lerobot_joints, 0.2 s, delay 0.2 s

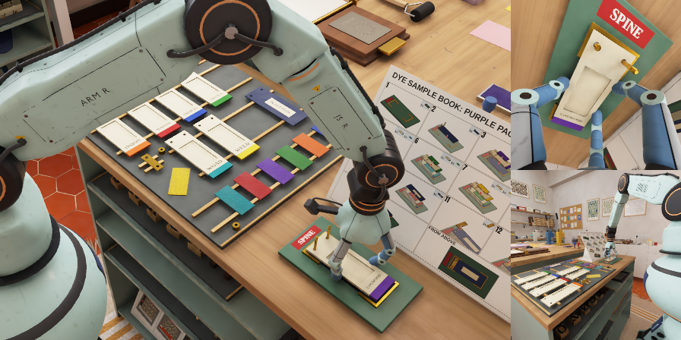R joints 36 50 90 7 35 -42, 441 -332 27, 2 0 -100, 100 0 2, 64, tips 0 -51 146, 30 17 146, -28 18 147. Torso joints 303. Base. Camera -174 -638 880, 53 48 -70, 70 -72 3
{"j1.pos": 36.0, "j2.pos": 49.9, "j3.pos": 89.8, "j4.pos": 7.0, "j5.pos": 34.5, "j6.pos": -41.8, "grip.pos": 45, "thumb_x.pos": 0.0, "thumb_y.pos": -51.3, "thumb_z.pos": 146.4, "index_x.pos": 30.4, "index_y.pos": 17.5, "index_z.pos": 146.4, "middle_x.pos": -28.4, "middle_y.pos": 18.3, "middle_z.pos": 146.7, "t1.pos": 302.9, "forward.pos": 0.0, "left.pos": 0.0, "turn_left.pos": 0.0}

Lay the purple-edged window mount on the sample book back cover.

{"j1.pos": 36.0, "j2.pos": 49.9, "j3.pos": 89.9, "j4.pos": 7.1, "j5.pos": 34.4, "j6.pos": -41.7, "grip.pos": 67, "thumb_x.pos": 0.0, "thumb_y.pos": -68.0, "thumb_z.pos": 145.0, "index_x.pos": 44.3, "index_y.pos": 25.4, "index_z.pos": 147.5, "middle_x.pos": -42.2, "middle_y.pos": 26.6, "middle_z.pos": 147.8, "t1.pos": 302.9, "forward.pos": 0.0, "left.pos": 0.2, "turn_left.pos": 0.0}
